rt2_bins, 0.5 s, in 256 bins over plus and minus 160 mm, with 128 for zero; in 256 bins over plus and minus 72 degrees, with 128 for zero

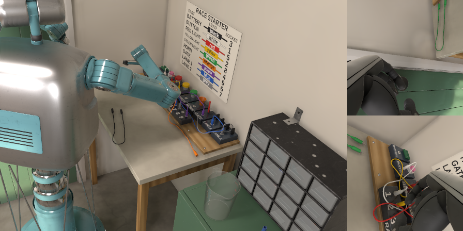R 561 -311 133, -2 -18 -98, 98 -20 2, 12, tips 18 28 106, 18 67 108, 6 43 74. L 383 102 295, 4 50 -87, -99 10 1, 12, tips 18 -28 107, 17 -66 108, 7 -44 74. Base. Camera -930 -583 994, 81 7 -58, 15 -98 9

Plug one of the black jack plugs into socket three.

0 58 164 107 169 120 79 223 128 128 128 128 128 128 128 128 128 128 128 128 128 128 128 222 128 128 128 128 128 128 128 128 128 128 128 128
